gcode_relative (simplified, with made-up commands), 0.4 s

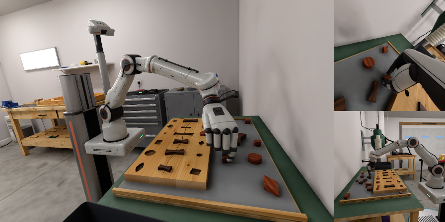R 742 -292 39, 2 -5 -100, 31 -95 5, 7, tips 21 45 176, 23 84 177, 9 62 96, -14 58 85, -31 58 76. Base. Camera 727 -876 369, -31 92 -25, 95 29 -10

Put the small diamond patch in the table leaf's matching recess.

G91 G1 X-2.3 Y1.5 Z22.1 A0.0 B0.0 C0.5 S0.0
M100 (middle) 0.1 0.1 -2.9
M100 (ring) 0.2 0.7 -3.0
M100 (little) -0.6 1.0 -2.5
